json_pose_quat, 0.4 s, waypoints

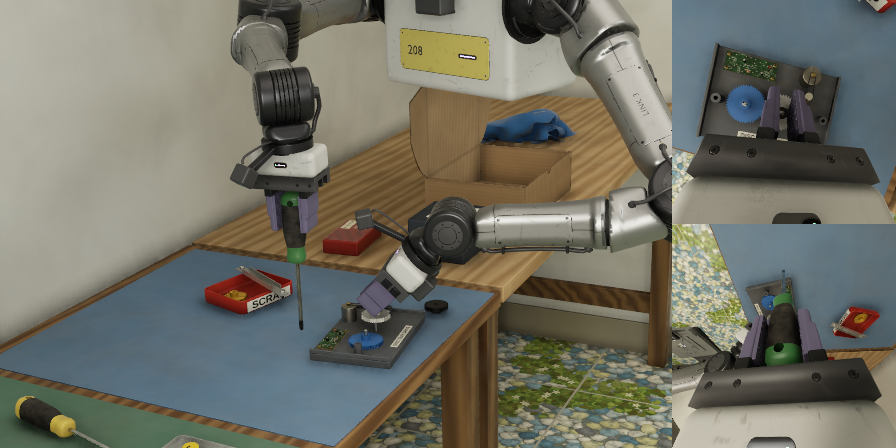R 564 173 234, -4 -2 -100, 46 -89 0, 33. L 410 154 62, 39 -59 -71, -83 -55 0, 13. Base. Camera 1454 1329 707, -61 -73 -31, -76 65 -5
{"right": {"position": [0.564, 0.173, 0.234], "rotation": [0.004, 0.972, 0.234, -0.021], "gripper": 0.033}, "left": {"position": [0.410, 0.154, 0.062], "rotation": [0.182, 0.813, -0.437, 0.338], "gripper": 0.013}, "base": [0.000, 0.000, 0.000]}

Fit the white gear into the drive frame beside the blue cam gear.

{"right": {"rotation": [0.004, 0.970, 0.241, -0.022], "gripper": 0.000}, "left": {"position": [0.409, 0.153, 0.046], "rotation": [0.182, 0.813, -0.438, 0.337], "gripper": 0.009}}
